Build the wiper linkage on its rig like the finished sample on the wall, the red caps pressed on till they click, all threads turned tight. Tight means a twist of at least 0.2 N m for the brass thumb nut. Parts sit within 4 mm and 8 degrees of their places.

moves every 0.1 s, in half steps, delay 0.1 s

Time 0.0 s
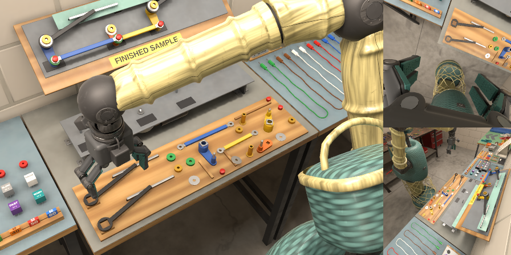C549 R465699384500600500579500561112e577611417

hold
R507502510
R520508526
R537514549
R550518570e553508545
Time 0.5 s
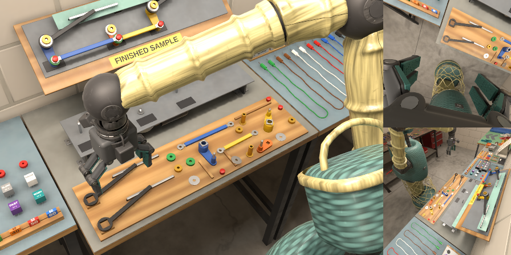C549 R467700388500600499579500562112e579611418

R558522582e561514554
R561524583e564514550
R561524584e567516547
R561522584e566518545
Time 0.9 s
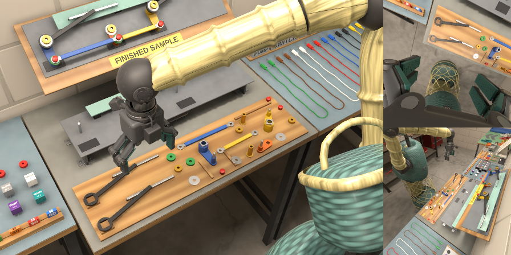C549 R480705405500600499579501562112e592614428

R561524584e565520543
R560524585e565522543
R561524583e565524539
R561522584e566526536
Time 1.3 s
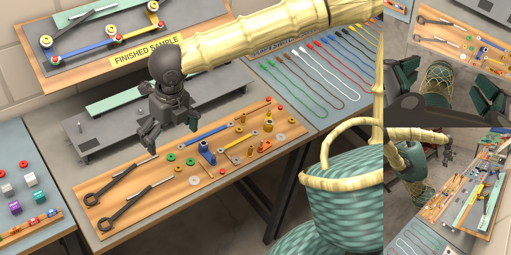C549 R494710424500600499579501562112e607618438

R561522584e566528534
R560524585e563530533
R559524583e562532532
R561524583e563534529
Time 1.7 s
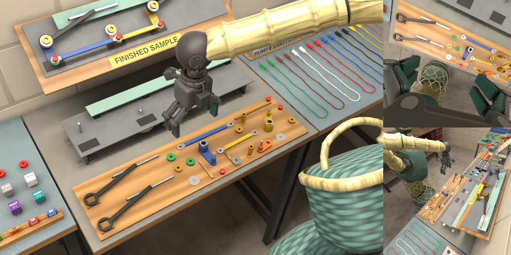C549 R507715442500600499579501562112e622625447

R561522583e562534527
R561522584e561536525
R560522585e558538522
R560524585e559540520
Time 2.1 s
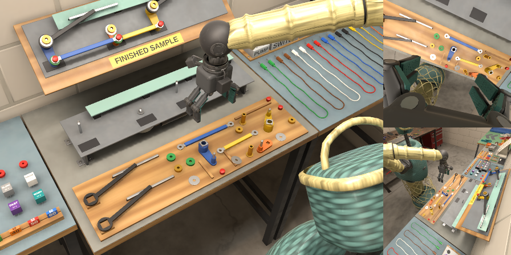C549 R521721460500600499579501562112e636633453

R560524585e556540519
R561522584e554540518
R561522583e550538515
R559522583e548538514
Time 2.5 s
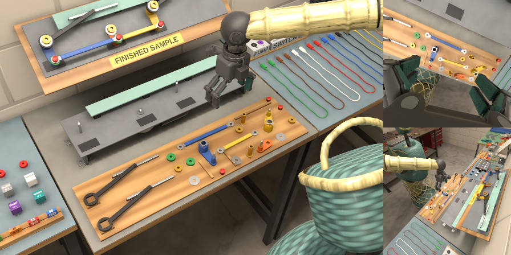C549 R534726479500600499579501562112e649642457

R559522583502502499500e545540513
R558522582e542538510
R547518567e532530508
R533512549e519520505
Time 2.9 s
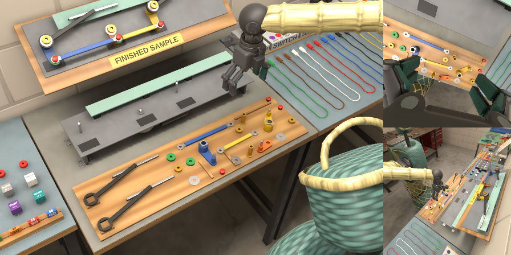C549 R547731496499600499579501561112e660651460

R518506527e510510502
R506500508e503504501
hold
R497498499502500499500
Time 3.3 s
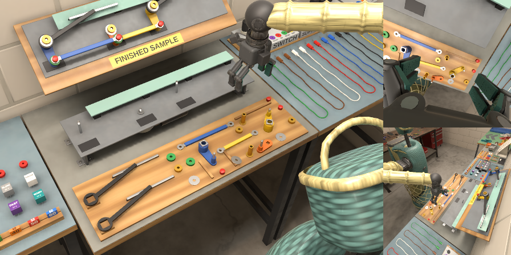C549 R551733501500600499579501561112e663655461

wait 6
R499498498
hold
hold
R499502498500500500460
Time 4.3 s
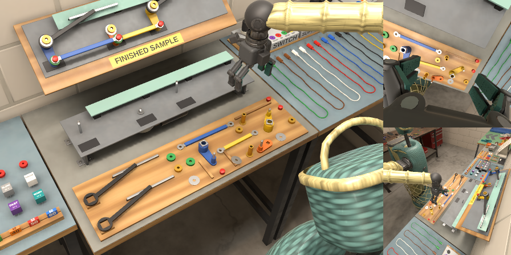C549 R551732501500600500579500561112e663654461

R501516497500500500460
R500536496500500500460
R501564497500500500460
R501586497500500500460e494528520
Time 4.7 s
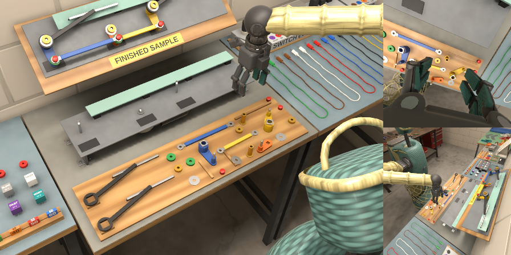C549 R551738501500600500579500561064e662655461

R499594498500500500472e493532525
R500592500e489530525
R500570500
R499546498
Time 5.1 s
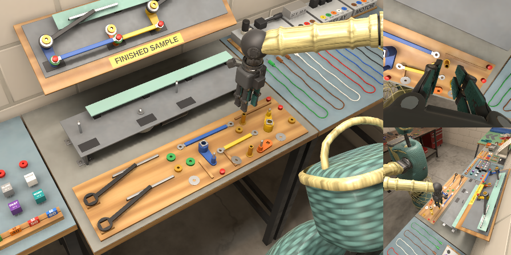C549 R551758501501600500579500561032e660661466

R499522498
hold
hold
hold
hold
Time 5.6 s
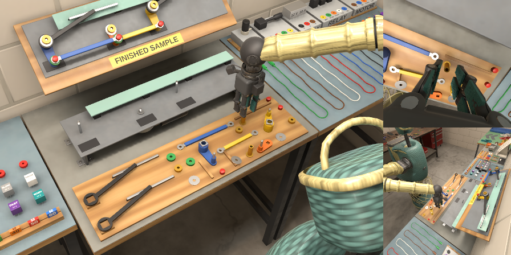C549 R551762501500600500579500561032e659662468

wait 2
R499512498
R499524498
R497532499
R497532499e493514510
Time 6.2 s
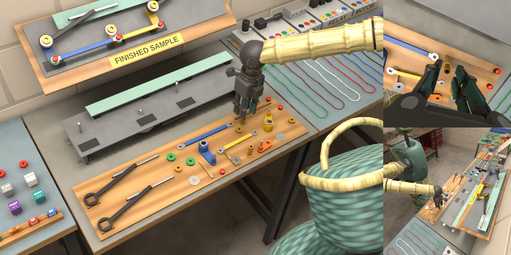C549 R551766501500600500579500561032e658663468

R499526498
R500518500
R500510500
hold
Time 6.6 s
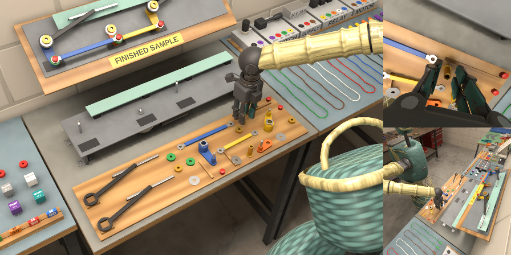C549 R551771501500600500579500561032e657665470

hold
R499498498500500500468
hold
hold
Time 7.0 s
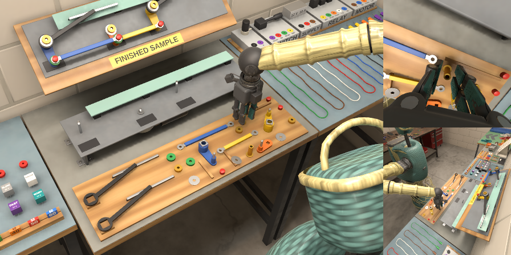C549 R551771501500600500579500561023e657665470

hold
hold
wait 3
R499478498
R497456499
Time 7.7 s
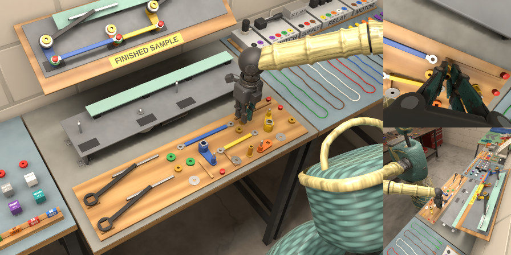C549 R551771501500600500579500561010e657665470

R494432501e510482487
R487422501e505480487
R476422506
R466428508
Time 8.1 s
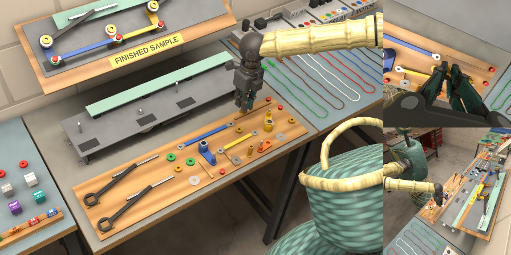C549 R549756501500600500579500561010e659661467

R453432512
R441438515e448472501
R432448519e437478506
R424456521e429478507
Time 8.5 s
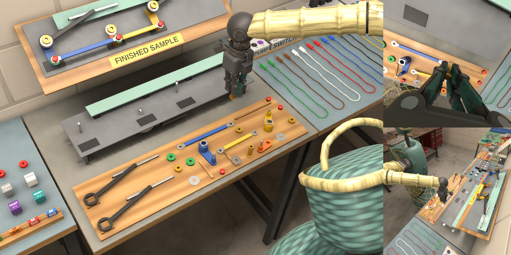C549 R538742504500600500579500561010e650654466

R414466523e416480509
R406470524e408484510
R400480527e402492511
R401486528e401498509
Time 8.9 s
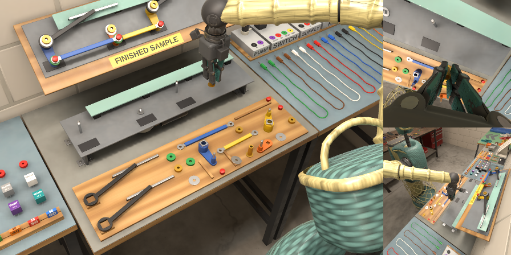C549 R519735510501600499579500561010e632650468

R403494528e401506509
R405498527e405510507
R420508522e420514507
R441518515e444516507
